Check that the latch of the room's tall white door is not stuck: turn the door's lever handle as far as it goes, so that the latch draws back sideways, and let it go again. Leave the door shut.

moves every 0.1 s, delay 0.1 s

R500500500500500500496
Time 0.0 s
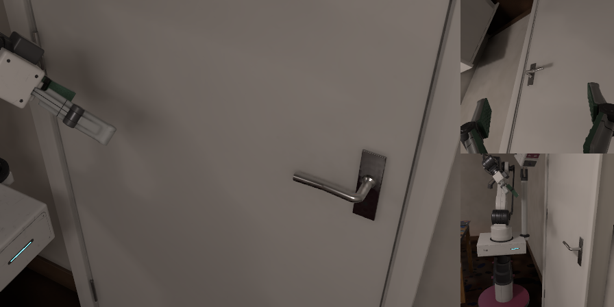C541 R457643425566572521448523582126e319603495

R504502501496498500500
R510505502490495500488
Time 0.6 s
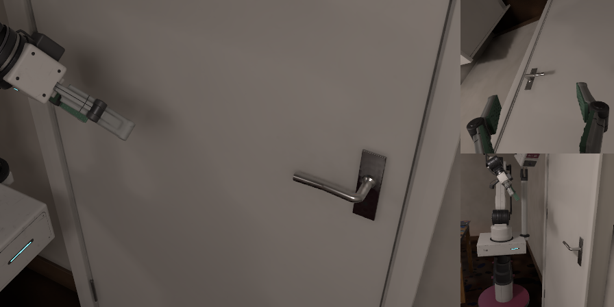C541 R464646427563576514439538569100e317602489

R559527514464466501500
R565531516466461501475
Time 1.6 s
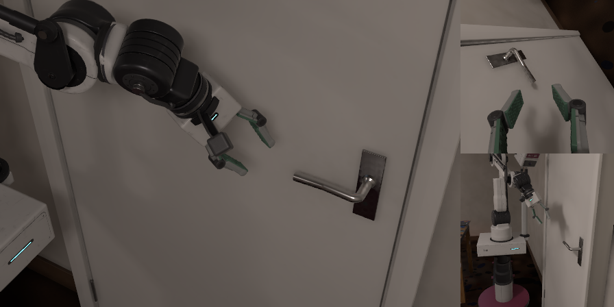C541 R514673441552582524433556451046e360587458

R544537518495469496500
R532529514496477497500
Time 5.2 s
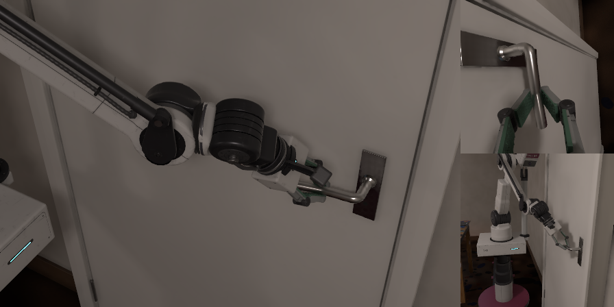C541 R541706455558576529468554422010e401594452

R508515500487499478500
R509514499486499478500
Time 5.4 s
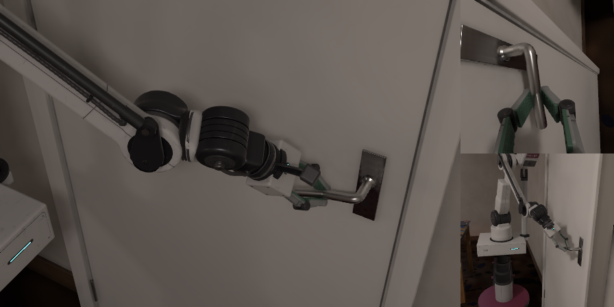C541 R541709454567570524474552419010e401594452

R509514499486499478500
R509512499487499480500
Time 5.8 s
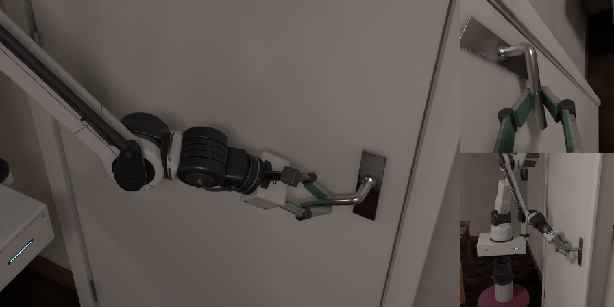C541 R543713453582555515486545412010e406596453

R507507500492499489500
hold
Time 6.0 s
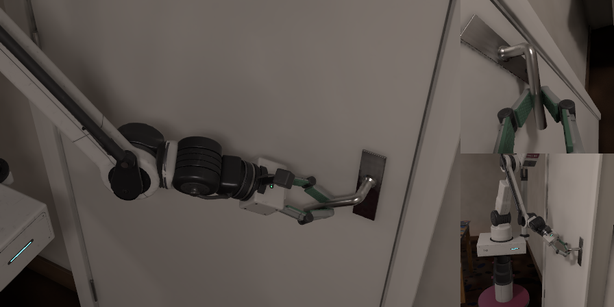C541 R544714453587548512489542410010e410597453

hold
R504504501497498499500
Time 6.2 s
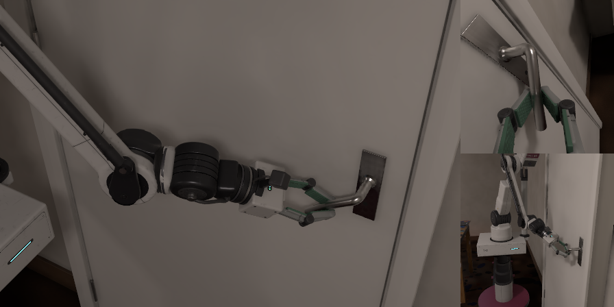C541 R545714453589544511491541409010e412598453

hold
hold
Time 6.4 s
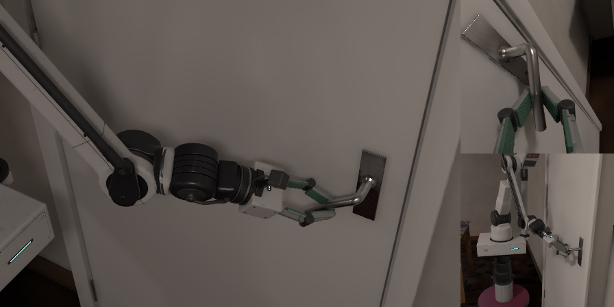C541 R545714453590543511491540409010e412599453

hold
R502501502501498505500
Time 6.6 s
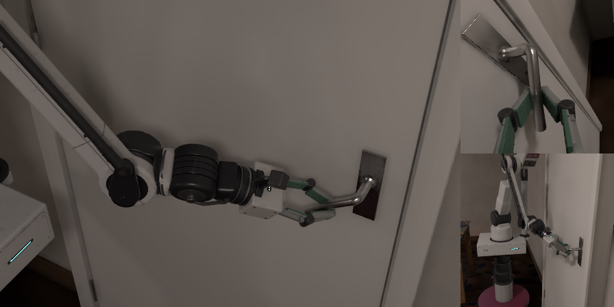C541 R545714453590543511492540409009e412599453

R500498504504498510500
R497495505507498516500
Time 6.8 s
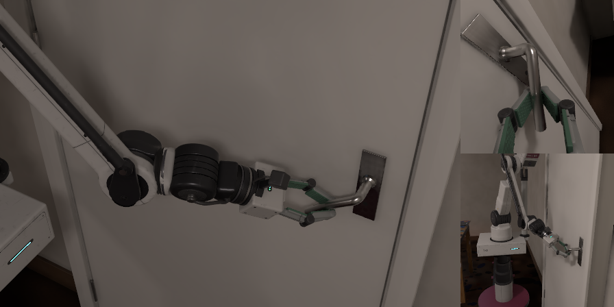C541 R545714453589545511491541409009e412599453

R495491506510499520500
R494489506511499522500
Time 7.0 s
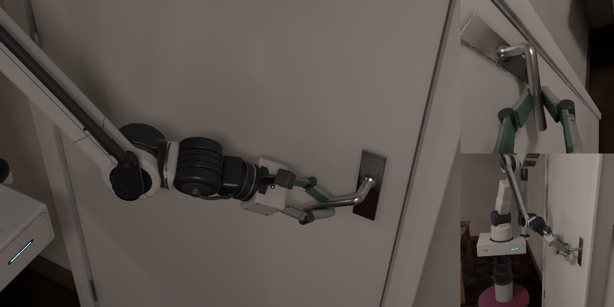C541 R544713453583554515486545412008e407596453

R494487506512499522500
R495486505512499522500
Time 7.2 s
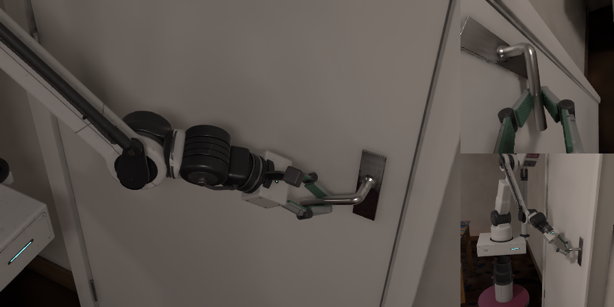C541 R543712454578561517482548414008e405595453

R495485505512499522500
R496484505512499522500
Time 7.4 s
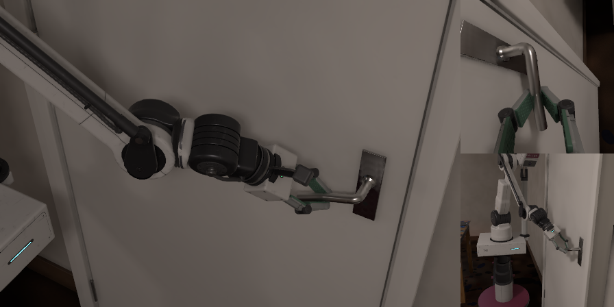C541 R542710454570568522476551417008e402594453

R497484504512498521500
R498486503511498519500
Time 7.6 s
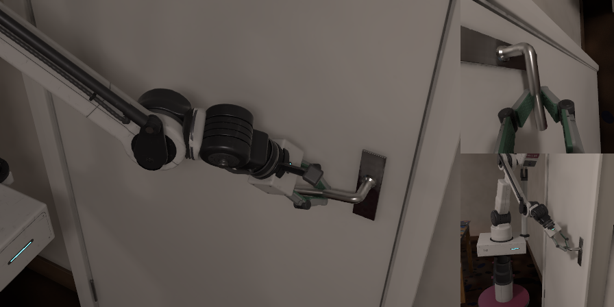C541 R541708455561575527469553421008e401594452

R499488503509498516500
R500490502507499512500
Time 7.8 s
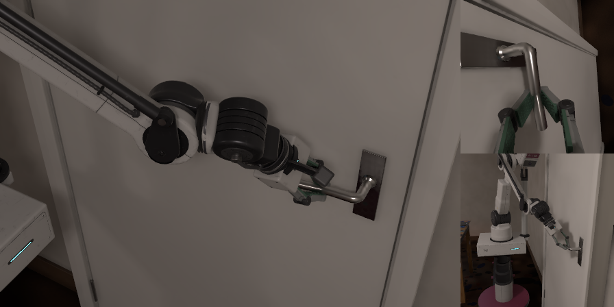C541 R541705455552579532464554424008e402594452

R501493502505499508537
R501495502503499505500
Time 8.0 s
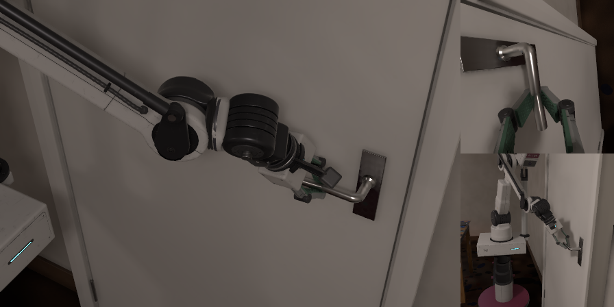C541 R541704455547581535460555426008e403595451

R500496501
R498495498
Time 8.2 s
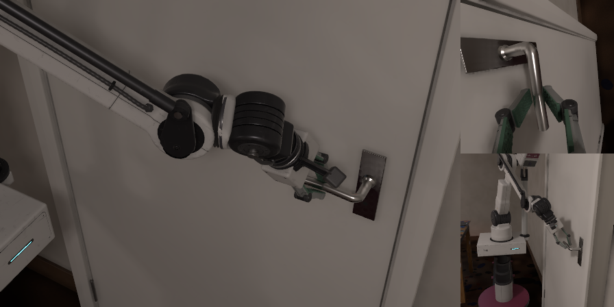C541 R541703456544582536459555427032e404595451

R496493497
R492488494
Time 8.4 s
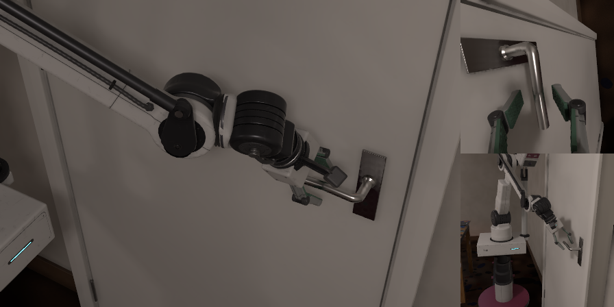C541 R541703456544582536459555427045e404595451

R487481490500499500517
R478471484
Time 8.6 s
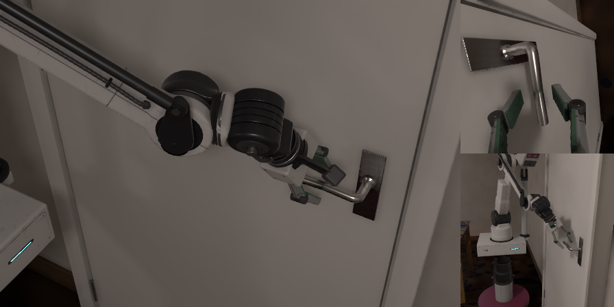C541 R540701455544582536459555427046e402595451

R470464478500500500540
R463461474500500500536
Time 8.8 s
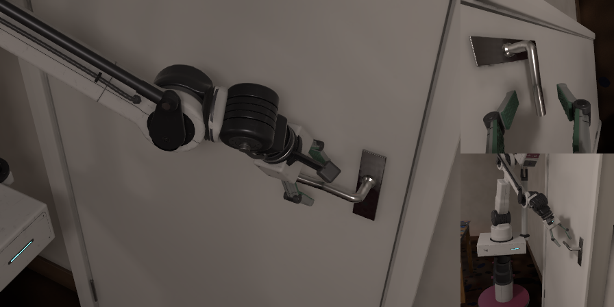C541 R536696452544582537459555427067e399593451

R459461472500500500540
R457464471500500500538
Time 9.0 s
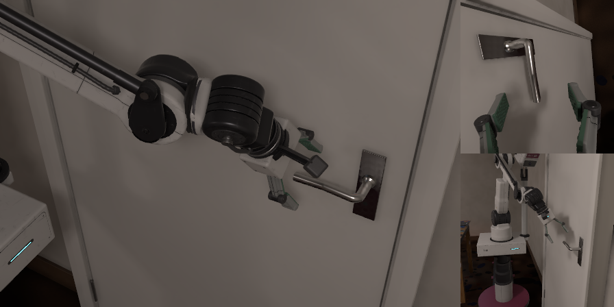C541 R531690448544582537459554427095e392591451

R456467471
R457471472
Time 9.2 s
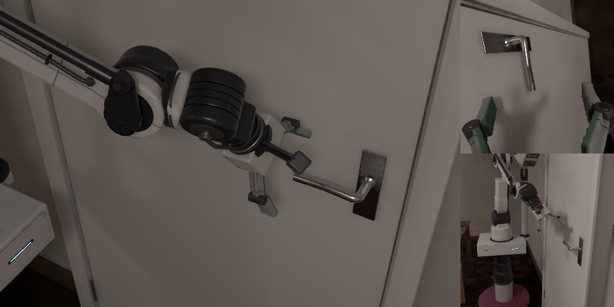C541 R524685443544582537459555427123e385589452

R460476474
R467481479
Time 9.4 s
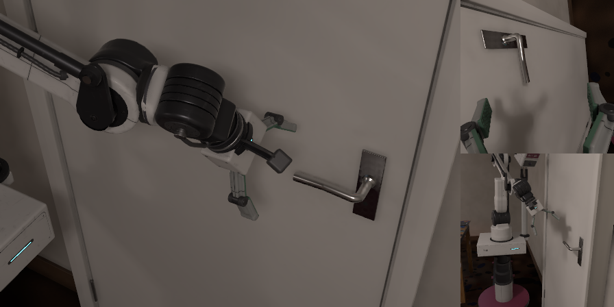C541 R517680439544582536459555427125e378588453

R475486484
R485492490
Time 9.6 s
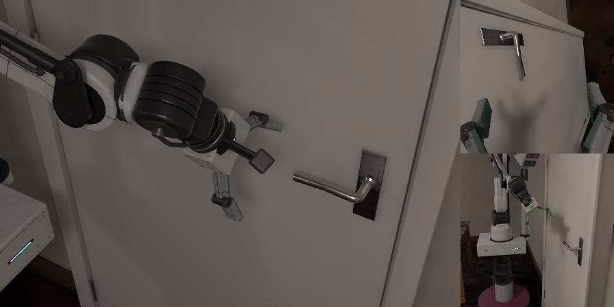C541 R512677436544582537459555427125e372588454

hold
hold
